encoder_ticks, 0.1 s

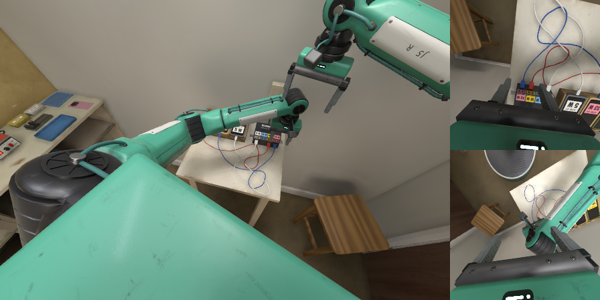R joints 98 7 -80 83 -84 102 -103, 573 67 1211, 0 0 -100, 0 100 0, 110. L joints 56 20 -57 84 54 -102 67, 644 102 938, 1 0 -100, -30 95 -1, 60. Torso joints 727. Camera 118 42 1509, 49 33 -80, 55 -84 0
3159,2131,1140,2989,1093,3208,873,110,2680,2275,1395,2999,2667,888,2816,60,727

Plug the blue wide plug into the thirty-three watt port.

3158,2131,1139,2988,1093,3208,872,110,2686,2283,1390,3045,2688,862,2852,60,727
